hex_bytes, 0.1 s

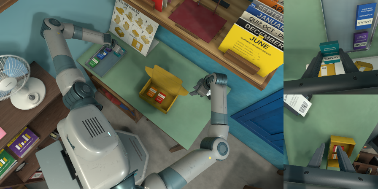R 337 1114 436, -21 97 15, -57 0 -82, 40. L -177 1264 829, 21 94 27, -79 -1 62, 54. Base. Camera 1369, 0 94 35, 100 0 0

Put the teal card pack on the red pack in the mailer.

800800800800800800B048656F77B37EF7FF7ECA7A800800800
